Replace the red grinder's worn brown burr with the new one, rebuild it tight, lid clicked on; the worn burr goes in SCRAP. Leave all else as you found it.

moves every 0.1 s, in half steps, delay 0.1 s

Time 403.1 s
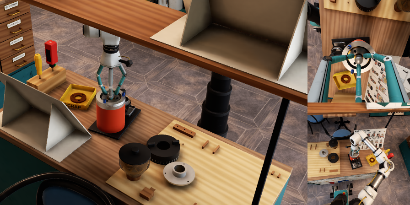C536 R470749601500600500428500431034t500477700i520512700m480512700e458689688

R502496501500400500500
R502498501500440500500
hold
R504498502
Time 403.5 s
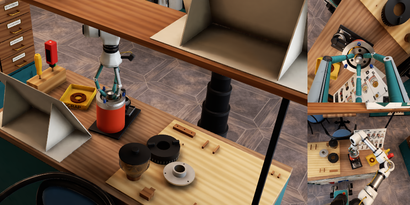C536 R470749601500600500464500407034t500477700i520512700m480512700e458689688

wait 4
R502496501
hold
hold
R502496501500502500500t500505500i495497500m505497500
R502496501500504500500
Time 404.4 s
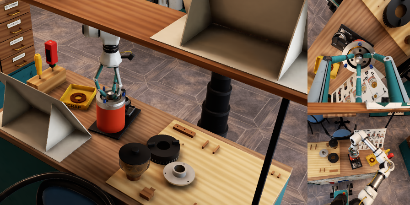C536 R470749601500600500465500406031t500478700i519511700m481511700e458689688

Rt500505500i495497500m505497500
R504498502499508502500t500506499i493496498m507496498
R504498502499526502500t500511497i486492495m513492495
R504498502500552500500t500510496i486492494m514492494
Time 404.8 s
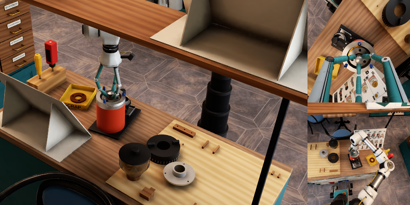C536 R469749601500600500461500408021t500484699i515508700m486508699e458689689

R504498502500588500500t500507497i489494496m510494496
R504496502500618500500t500505498i490495497m508495497
R504496500500638500500t500507497i487494495m510494496
R504496500500648500500t500511497i483492494m514492495e499500502
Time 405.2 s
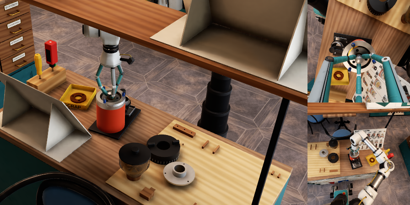C536 R469749601500600500419500441020t500484699i515508699m486508699e458690689

R502496501500652500500t500512496i482491493m515491494
R502496501500652500500t500514496i479490492m518489493
R502496501500652500500
R502496501500650500500i480490492m517490493
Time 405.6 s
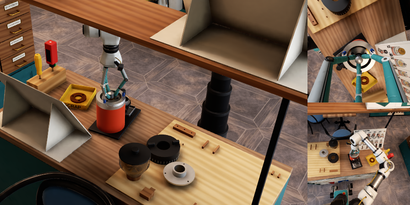C536 R470749601500600500402500518019t500484699i515508699m487507699e458690688

R502496501500636500500t500513496i481491493m516492494
R502496501500618500500i482492493
R502496501500602500500
R502496501500594500500t500512496i483492493m515493494
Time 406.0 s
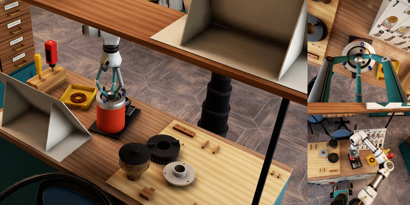C536 R470749601500600500430500572019t500484699i515508699m486507699e459691688

R502496501499592502500i484492494
R502496501499592502500
R502496501500592500500i483492494m516492494
R501496503500590500500
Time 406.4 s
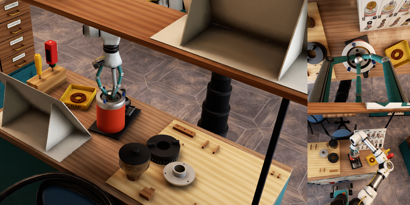C536 R470749601500600499479500598019t500484699i514508699m486507699e459692688

R501496503500590500500
R501496503502590501500
R501496503502592501500
R501496503500588500500
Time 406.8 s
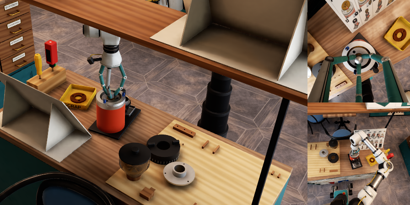C536 R470749601500600500521500598020t500483699i515506699m487509699e459692688

R501496503500574500500i482495494m513488494
R503496503500556500500i482498494m512486494
R504496502500542500500t500511497i483501495m511485494
R504496502500534500500t500510497i483504495m509484494
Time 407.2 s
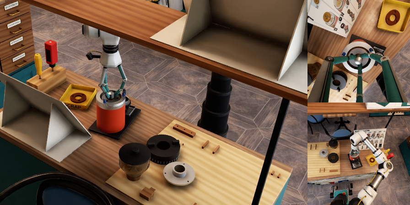C536 R469749601500600500558500581019t500484699i515502699m488512699e459693688

R504496502500496500500i483505495m508483494
Ri483506495m508482494
Ri483506496m508481495
hold
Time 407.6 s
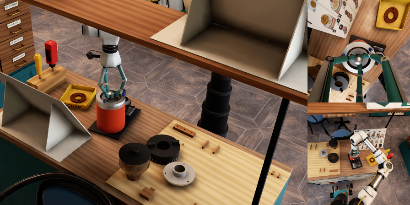C536 R469749601500600500557500582019t500484699i514504698m487511699e459693688

hold
R504496500500510500500t500511497i482505495m511480493
R504496500500520500500t500519493i472500490m520473487
R504496500500530500500t500530487i459493481m533466478
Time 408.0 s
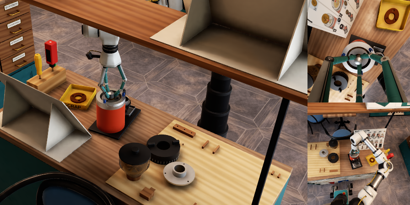C536 R469749601501600500560500580018t500484698i514504698m487511699e459693688

R504496500500532500500i458493480m533465477
R506496500499534502500m533464477
R506496500499534502500i458495481m532464478
R506496500499534502500
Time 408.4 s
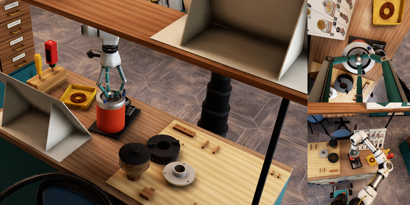C536 R469750601500600500572500569017t500485698i513503698m487511699e459694688

R506496500500534500500
R504496500500534500500i458497482m531462478
R504496500500534500500
R504496500500534500500i457498482
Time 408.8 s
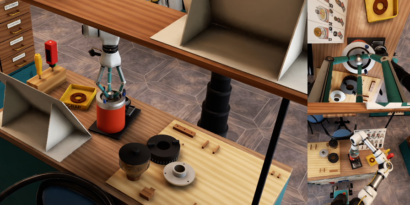C536 R469750601500600500583500556017t500486698i513503698m488511699e459694688

R506496500500532500500i457499482m530460477
R506496500500524500500t501529488i457501482m528458477
hold
Rt501529488i456504482m527456477
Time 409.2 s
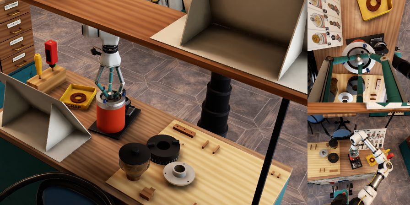C536 R469750601500600500589500545018t500486698i514502698m489513698e459694688

R504496502500498500500
Rt501529488i455506482m526454477
hold
hold
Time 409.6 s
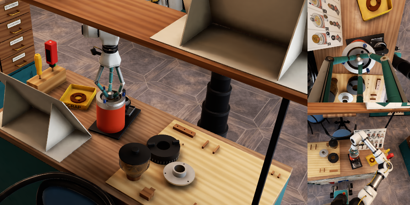C536 R469750601501600500588500547017t500486698i514502698m489513699e459694688

hold
Rt501516494i476497491m520477488
Rt500502500i498500500m502497500
Rt500499500i501501500m499500500
Rt500499500m498500500
Rt500499500i500502500m497500500
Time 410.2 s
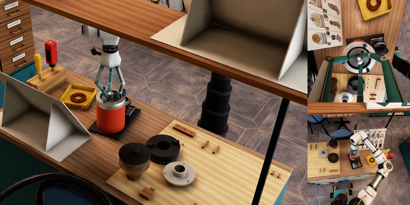C536 R469749601501600500589500546022t500483698i516502698m488514699e459694688

Rt500498500i501502500m497500500
Rt500491500i508509500m491502500
Rt500484500i514514500m486503500
Rt500482501i515513501m484505500
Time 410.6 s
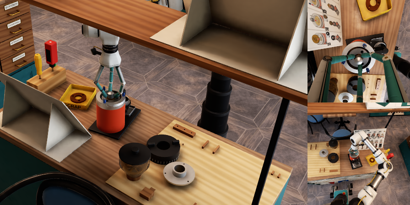C536 R469749601501600500589500546035t500476698i521508698m481516699e459694688

Rt500483501i514511501m484506500
Rt500485501i513509501m485507501
Rm490505500
Rt500491500i507505500
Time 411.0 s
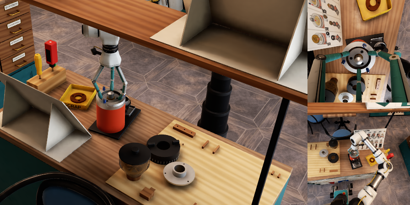C536 R469749601501600500589500546079t500453700i538522699m460524700e459694688

Rt500497500i506504500
Rt500500499i505503500m499500500
Rt500501500
hold
hold
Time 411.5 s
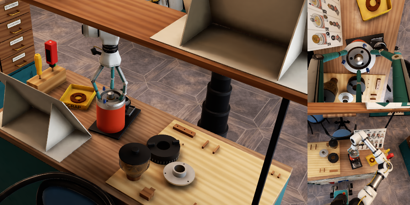C536 R469749601501600500589500546086t500451699i544525699m458525699e459694688

R504488502
R504466502i501501501
R509442495500496500500i499500501e497474490
R518428483500492500500i498499500e497456480
R537434463500480500500e501456460
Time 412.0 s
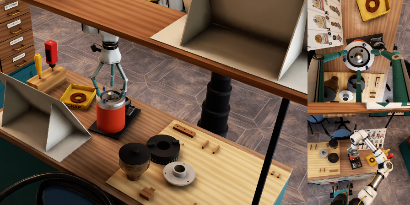C536 R470744601501600500588500547087t500451699i544526700m458524699e459693687

R560458438500468500500i499499500e508452432
R585484413500454500500i499499500e518466408
R601500394499444502500e529484391
R612510383499438502500e541498378
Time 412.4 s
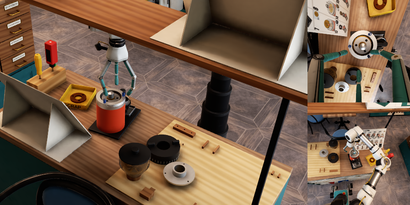C536 R480739589501600500577499564085t500451699i543525700m458524699e461685673

R619516378499434502500e551500369
R619522376500434500500e561506370
R619526378500434500500e569504373
R619528378498434499500e578506376
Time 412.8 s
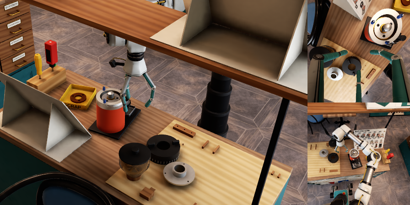C536 R498742570501600501549499587085t500451699i542524700m458524699e470685652

R618530379498434499500e588508378
R616530379497434501500e597508384
R612532383497436501500e603506389
R603532395497442501500e599502404
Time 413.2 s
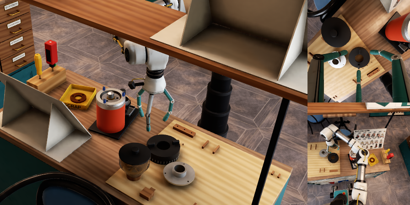C536 R515747551501600501516499599085t500451699i542524700m458524699e485686633

R587530414497452501500
R568534433497462501500
R555546445497468501500
R551564447497470501500
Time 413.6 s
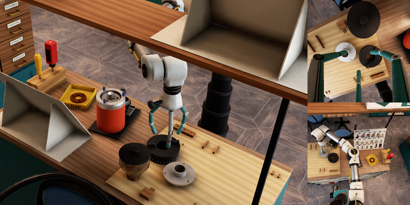C536 R527753538500600501492499600085t500451699i542524700m458524699e498686622

R556582443498470499500
R557586443497470501500
R550576451497474501500
R538554466497480501500
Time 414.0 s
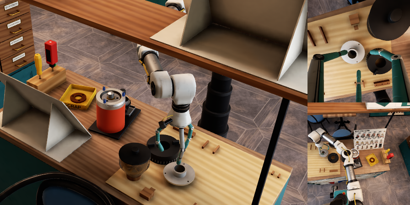C536 R535765529500600501476499597085t500451699i542524700m458524699e510691615

R523530481
hold
hold
hold
